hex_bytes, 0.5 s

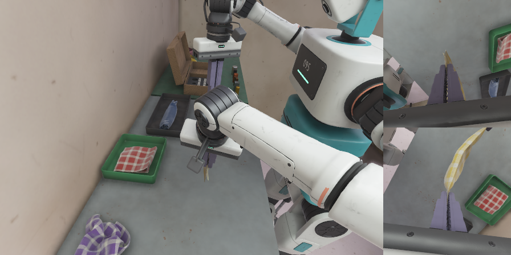R 79 310 620, 0 100 0, -94 0 -34, 3. L 63 416 420, 5 90 42, -96 -7 26, 3. Base. Camera 624, 2 58 81, 100 -4 0

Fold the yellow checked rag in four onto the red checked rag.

82370E9857EC7FBCA9F528688E37AC88BA53964F4C800800800
